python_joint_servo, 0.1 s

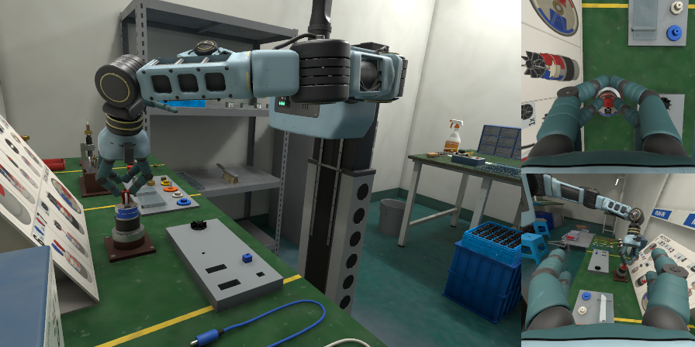R joints -40 116 12 94 23 78 138, 449 -240 288, 2 100 -7, 98 -1 20, 112, tips 19 -66 131, 19 66 131, -19 66 131, -19 -66 131. L joints 87 22 -94 62 -69 69 -146, 584 41 129, -1 -43 -90, -100 2 0, 0, tips 18 8 130, 19 -5 130, -19 -13 131, -19 14 131. Torso joints 684. Base. Camera 680 663 323, -55 -79 -26, -83 55 6
right.servo_j([-0.701, 2.032, 0.207, 1.637, 0.408, 1.363, 2.401])
right.gripper.move(0.112)
right.move_thumb(0.019, -0.066, 0.131)
right.move_index(0.019, 0.066, 0.131)
right.move_middle(-0.019, 0.066, 0.131)
right.move_ring(-0.019, -0.066, 0.131)
left.servo_j([1.527, 0.377, -1.640, 1.080, -1.202, 1.207, -2.542])
left.gripper.move(0.000)
left.move_thumb(0.018, 0.008, 0.130)
left.move_index(0.019, -0.005, 0.130)
left.move_middle(-0.019, -0.013, 0.131)
left.move_ring(-0.019, 0.014, 0.131)
torso.move(0.684)
base.move(0.000, 0.000, 0.000)

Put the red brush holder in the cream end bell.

left.servo_j([1.519, 0.374, -1.641, 1.073, -1.204, 1.201, -2.548])
left.move_thumb(0.018, 0.005, 0.129)
left.move_index(0.019, -0.001, 0.129)
left.move_middle(-0.019, -0.007, 0.129)
left.move_ring(-0.019, 0.008, 0.129)
